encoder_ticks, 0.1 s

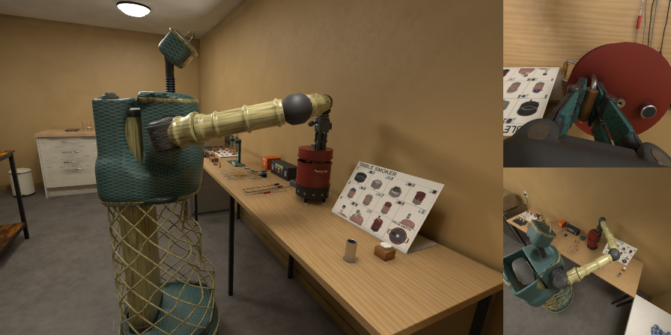R joints 104 19 86 81 -77 -92 -119, 818 44 323, 0 -1 -100, -1 100 -1, 14. Torso joints 718. Base. Camera 295 -1298 545, 11 96 -24, 99 -11 3
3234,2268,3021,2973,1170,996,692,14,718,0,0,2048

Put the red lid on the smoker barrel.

3232,2270,3022,2975,1171,1000,692,0,718,0,0,2048
